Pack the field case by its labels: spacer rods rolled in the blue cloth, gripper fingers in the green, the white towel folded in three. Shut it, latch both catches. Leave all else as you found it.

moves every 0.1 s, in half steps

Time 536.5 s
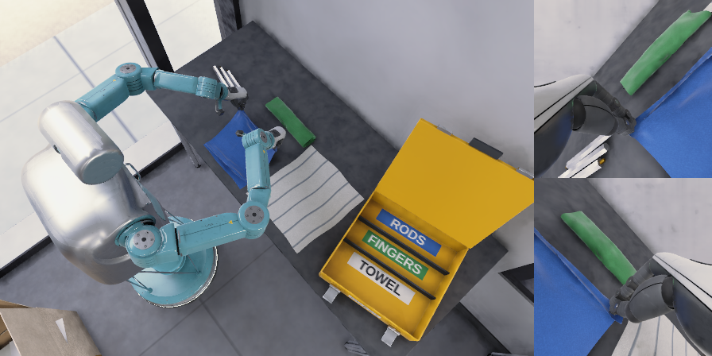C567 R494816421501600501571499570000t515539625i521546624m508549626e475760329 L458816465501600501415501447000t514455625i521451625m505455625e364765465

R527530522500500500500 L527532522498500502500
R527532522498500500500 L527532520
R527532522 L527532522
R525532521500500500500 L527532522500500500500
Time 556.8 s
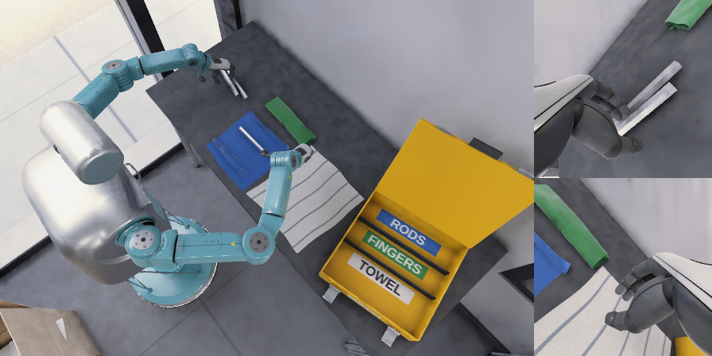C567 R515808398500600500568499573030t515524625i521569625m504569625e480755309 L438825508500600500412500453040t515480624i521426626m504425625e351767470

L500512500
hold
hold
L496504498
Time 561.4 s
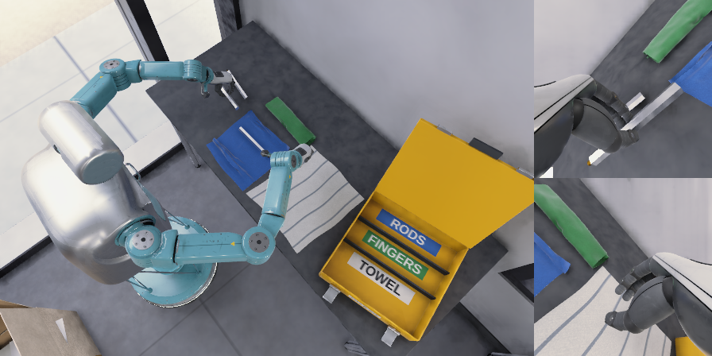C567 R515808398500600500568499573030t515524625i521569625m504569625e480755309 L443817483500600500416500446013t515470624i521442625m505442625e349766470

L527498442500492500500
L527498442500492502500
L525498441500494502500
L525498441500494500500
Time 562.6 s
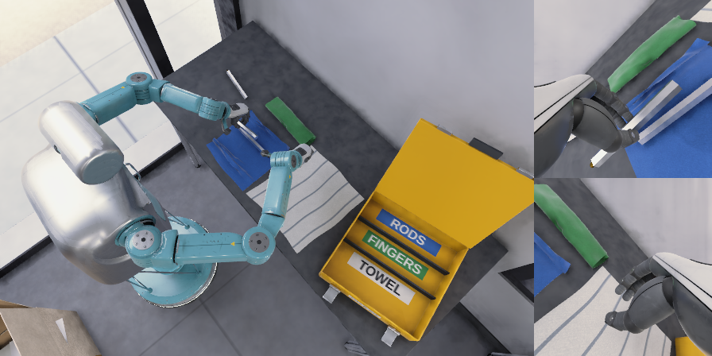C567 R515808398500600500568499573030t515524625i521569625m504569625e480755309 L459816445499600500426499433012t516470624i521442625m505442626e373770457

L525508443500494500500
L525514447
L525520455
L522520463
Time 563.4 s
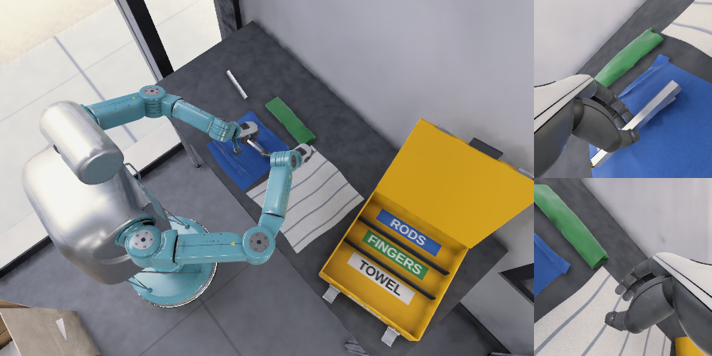C567 R515808398500600500568499573030t515524625i521569625m504569625e479755309 L468822429499600500427499431012t516470624i521442625m505442626e384773445

hold
hold
L498502500500502498500
L498504498500506498500
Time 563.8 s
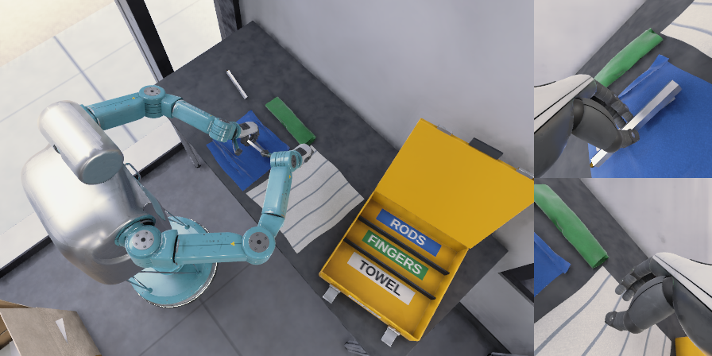C567 R515808398500600500568499573030t515524625i521569625m504569625e479755309 L468822429499600500427499431012t516470624i521442625m505442626e383773445

L498506498500506500500
L498508498500506500500
L498508500500508500500
L498506500500508500500
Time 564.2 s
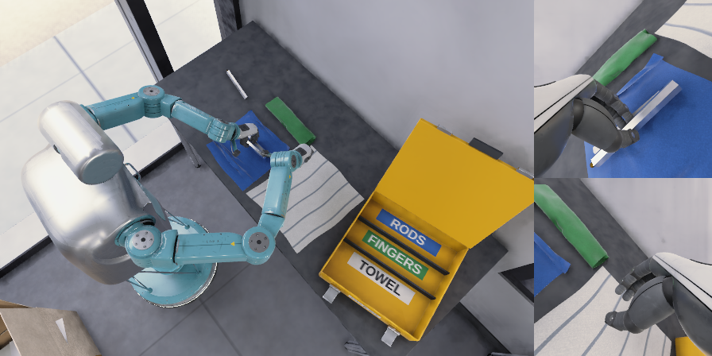C567 R515808398500600500568499573030t515524625i521569625m504569625e479755309 L467824429500600500423500436012t516470624i521442625m505442626e382774446

hold
hold
L500500498
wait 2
Lm500506497
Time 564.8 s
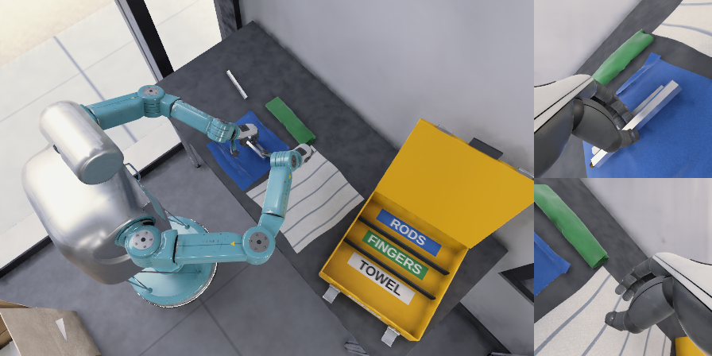C567 R515808398500600500568499573030t515524625i521569625m504569625e479755309 L467825428500600500422500437012t516470624i521442625m505442626e382774446

Lt501492498i500504499m500503499
L500500500t500499500i500501500m500500501
Lt500501500i500499500m500499500
Lt500501500i500499500m500498500
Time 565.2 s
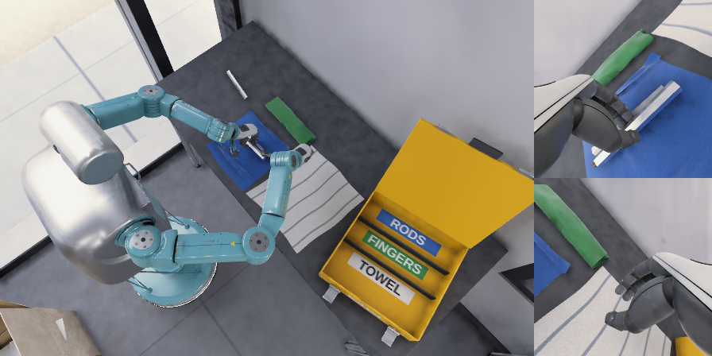C567 R515808398500600500568499573030t515524625i521569625m504569625e479755309 L467825428500600500422500437015t516471625i521441626m504442626e382774446

Lt500502499i500498499m500498499
Lt500506500i500492500m500491500
Lt499511500i500487500m500487499
Li500487500m500487499
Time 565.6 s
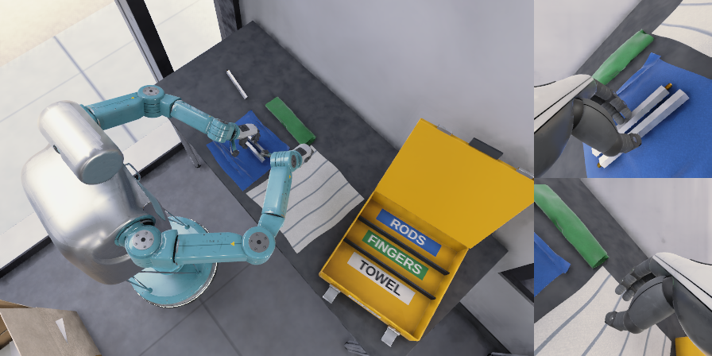C567 R515808398500600500568499573030t515524625i521569625m504569625e479755309 L467825428500600500422500437032t515478624i522431625m504431625e382774446

Lt500505500
Lt500501500
hold
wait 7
L498488508
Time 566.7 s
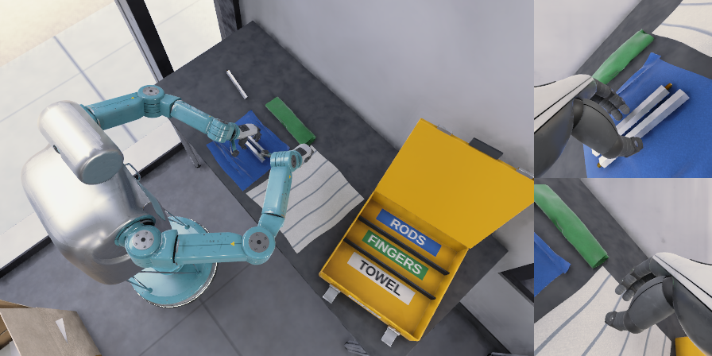C567 R515808398500600500568499573030t515524625i521569625m504569625e479755309 L467825428500600500422500437040t515481624i522426625m504426625e382774446

L493476518
L486468535500500498500
L479468553
L476474565498502500500
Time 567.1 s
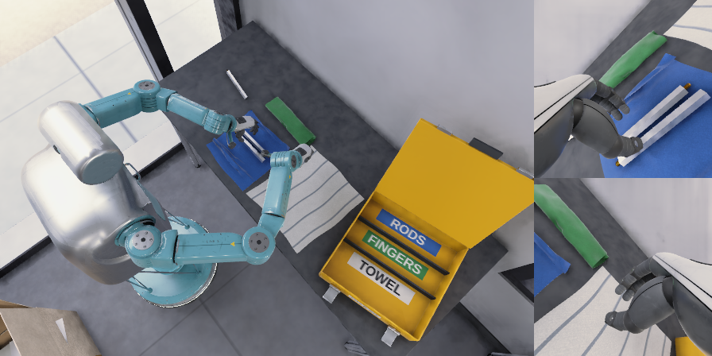C567 R515808398500600501568499573030t515524625i521569625m504569625e479755309 L465819434501600500422501437040t515481624i522426625m504426625e378772452

L478484571e463482542
L481492577500504500500
L485496579500506500500
L487498579500506500500
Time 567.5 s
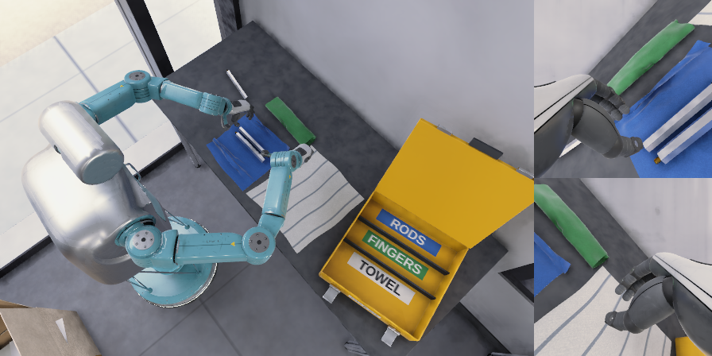C567 R515808398500600500568499573030t515524625i521569625m504569625e480755309 L460816452501600499420500440040t515481624i522426625m504426625e370769460

L489500580500506500500
L489502582500506500500
L489502582500506500500
L489500580500506500500
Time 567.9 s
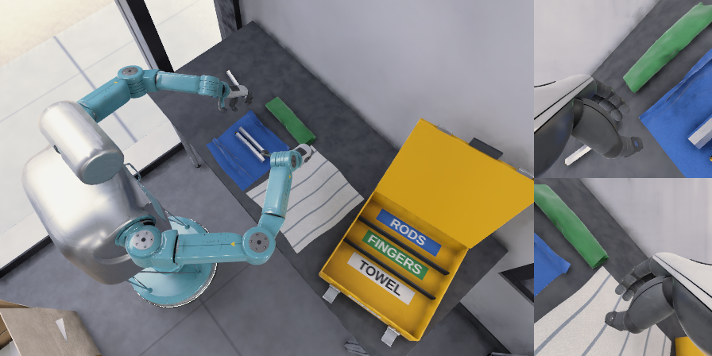C567 R515808398500600500568499573030t515524625i521569625m504569625e480755309 L458817469501600499418500443040t515481624i522426625m504426625e364767464

L489498580502506500500
L487500579502506500500e489484509
L487500579500506500500
L487502579
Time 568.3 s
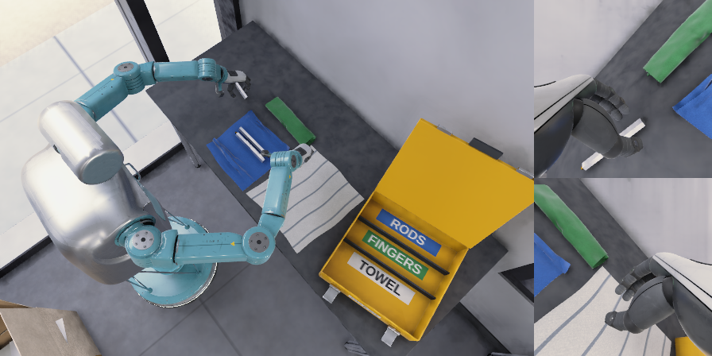C567 R515808398500600501568499573030t515524625i521569625m504569625e479755309 L456816487500600499415500447040t515481624i522426625m504426625e362764465

L486508575500504500500
L484514565
L483518555502502498500
L484518539
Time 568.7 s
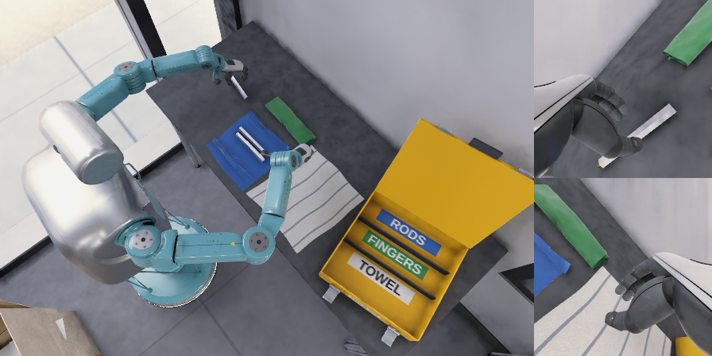C567 R515808398500600500568499573030t515524625i521569625m504569625e479755309 L453819500500600499414500449040t515481624i522426625m504426625e363764465

L489516525
L493508512
L498502504
hold
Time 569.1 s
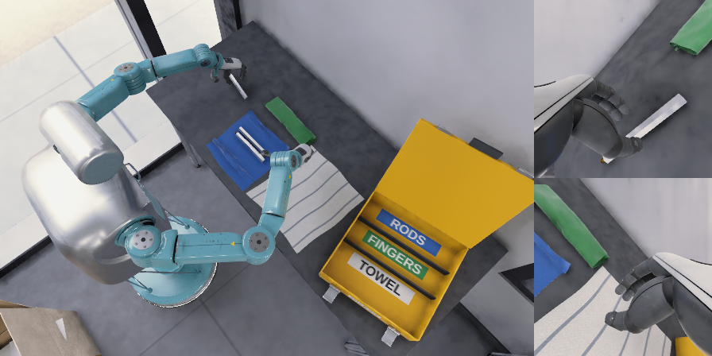C567 R515808398500600500568499573030t515524625i521569625m504569625e479755309 L451821505501600500414501449040t515481624i522426625m504426625e363765465

hold
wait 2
L500506498
L502514498
L502524500500500502500
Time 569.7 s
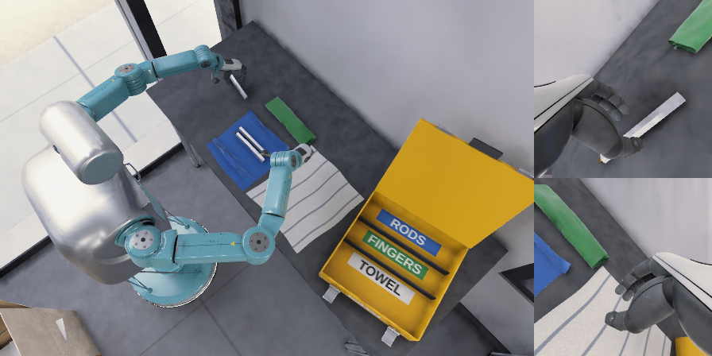C567 R515808398500600500568499573030t515524625i521569625m504569625e479755309 L451823505501600500414501449040t515481624i522426625m504426625e363766465

L500528500
L500528500
L500526500
L500520500
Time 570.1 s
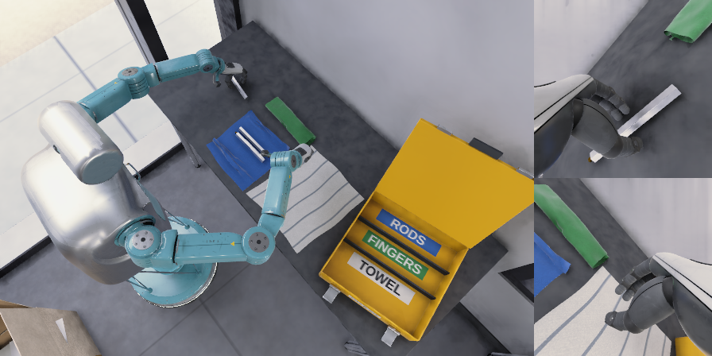C567 R515808398500600500568499573030t515524625i521569625m504569625e479755309 L451829504500600500414500449040t515481624i522426625m504426625e366768462

L500512500
L500506500
L500502500
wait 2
Lt500494500i500504500m500504500
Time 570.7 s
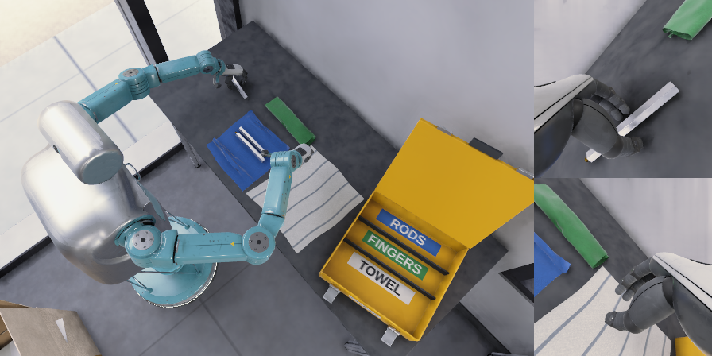C567 R515808398500600500568499573030t515524625i521569625m504569625e479755309 L451830505500600500414500449040t515481624i522426625m504426625e366769462

hold
Li500504500m500504500
Lt500496500i500504500m500504500
Lt500496500i500504500m500504500
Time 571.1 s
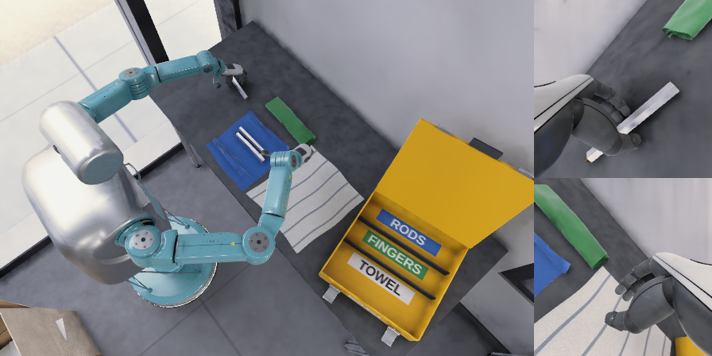C567 R515808398500600500568499573030t515524625i521569625m504569625e479755309 L451830505500600500414500449030t515475624i521430625m504430625e366769462

Lt500496500i500504500m500504500
Lt500496500i500504500m500504500
Lt500496500i500504500m500504500
Lt500496500i500504500m500504500
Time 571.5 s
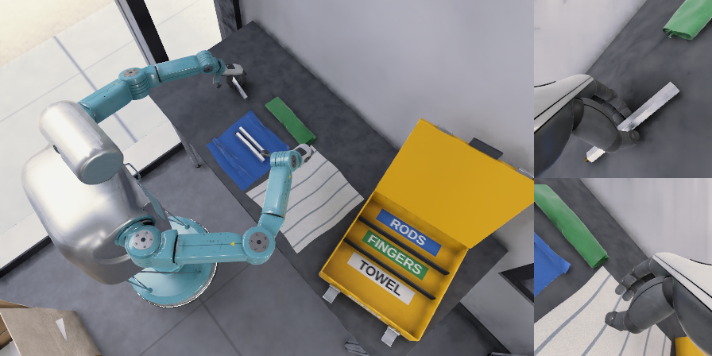C567 R515808398500600500568499573030t515524625i521569625m504569625e479755309 L451830505500600500414500449020t515470624i521435625m504435625e366769462

Lt500496500i500504500m500504500
Lt499500500i499500500m499500500
Lt500495498i499503499m500501499
L500502500t501488496i499506498m500503498
Lt502484495i500509497m500505498
hold
L500500502t501486496
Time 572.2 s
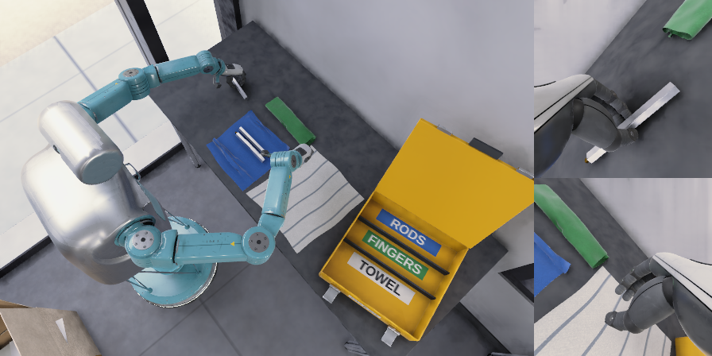C567 R515808398500600500568499573030t515524625i521569625m504569625e479755309 L451830505500600500414500449015t515467624i521438625m504437625e366769462

hold
hold
L500502500
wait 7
L500488498
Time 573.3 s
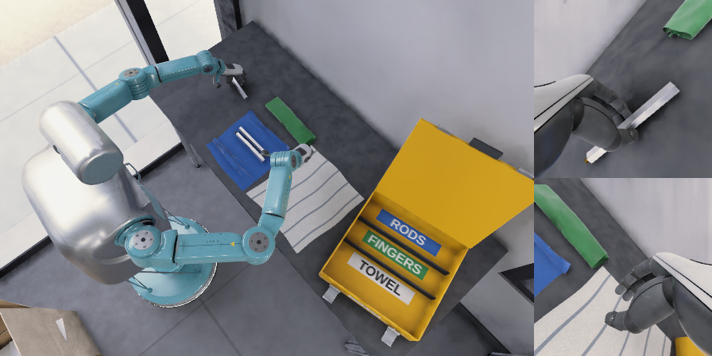C567 R515808398500600500568499573030t515524625i521569625m504569625e479755309 L451830505500600500414500449015t515467624i521437625m504437625e366769462

L500472494
L503454488500500500500
L507446478e487474517
L510450469
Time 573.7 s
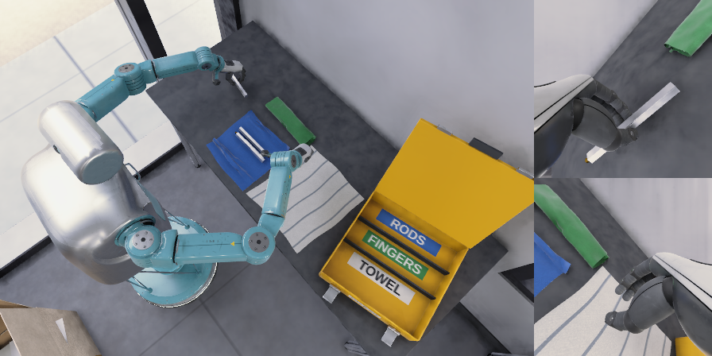C567 R515808398500600500568499573030t515524625i521569625m504569625e479755309 L452820501500600500414500449015t515467624i521438625m504437625e363765465

L510462459500498500500
L509476450498496500500
L511486443498496500500
L512494439500496500500
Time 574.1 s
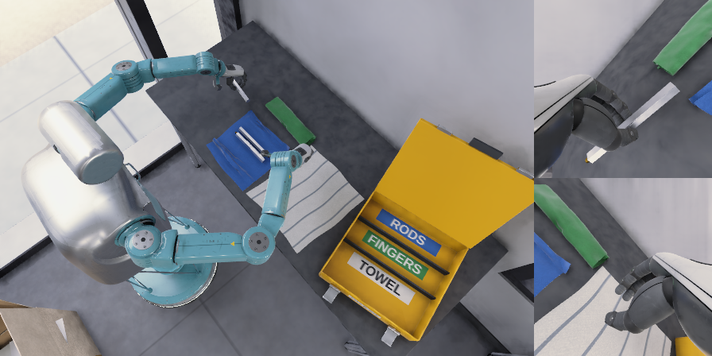C567 R515808398500600500568499573030t515524625i521569625m504569625e479755309 L454816490500600500415500447015t515467624i521438625m504437625e361764466

L512498437500494500500
L512500435500494502500
L512500435500494502500
L512498435500496500500
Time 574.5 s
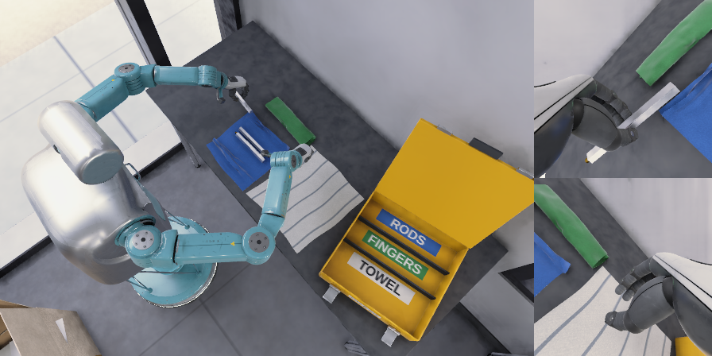C567 R515808398500600500568499573030t515524625i521569625m504569625e479755309 L456816476500600500418500443015t515467624i521438625m504437625e363766465

L510498436498496500500e514502493
L510498436498494500500e519500491
L512498437500494500500
L512498435500496500500
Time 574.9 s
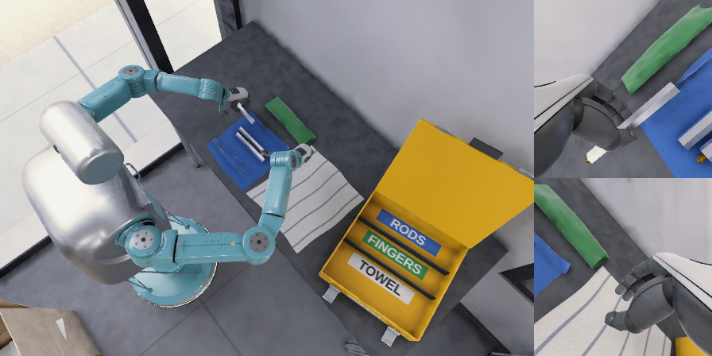C567 R515808398500600500568499573030t515524625i521569625m504569625e480755309 L459816462500600500420500440015t515467624i521438625m504437625e366766463

L512498435500496500500
L512498437500494500500
L512498437500494502500
L512500437500494502500
